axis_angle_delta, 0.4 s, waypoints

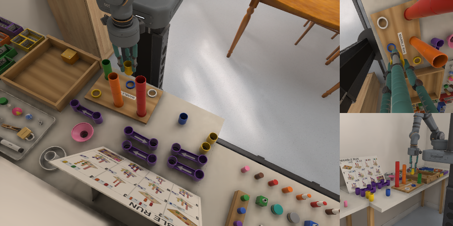R 269 103 169, 1 2 -100, 91 43 1, 34. Base. Camera 747 394 791, -49 -9 -87, -36 93 11

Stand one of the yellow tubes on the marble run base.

position: 3.9 -9.3 0.0; rotation: -0.98 0.04 -0.18 0.6; gripper: 3.0
base: 0.0 0.0 0.0
